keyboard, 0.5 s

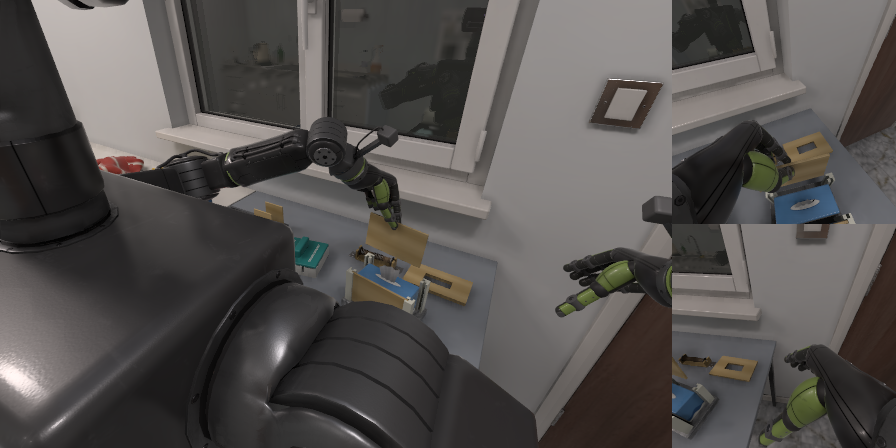R 378 338 378, -45 82 36, 62 -1 79, 96, tips 15 -12 123, 21 106 124, 4 106 125, -13 107 122, -28 104 102. L 132 334 565, 39 88 -29, -52 -5 -85, 0, tips 15 -38 124, 16 -55 126, 6 -44 71, -10 -41 63, -21 -39 57. Base. Camera 541, 2 52 85, 100 -3 0

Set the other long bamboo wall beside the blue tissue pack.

L> d9 f13 s8
